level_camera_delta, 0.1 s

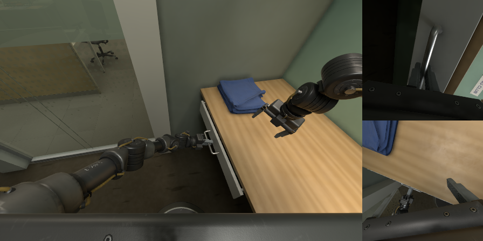R 365 454 336, -5 97 26, 65 23 -73, 108. L 183 737 408, 91 38 17, 37 -93 7, 12. Base. Head 0 52. Camera 1496, 0 78 62, 100 0 0

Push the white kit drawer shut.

R500500500 L504500501500500503488 B500500500
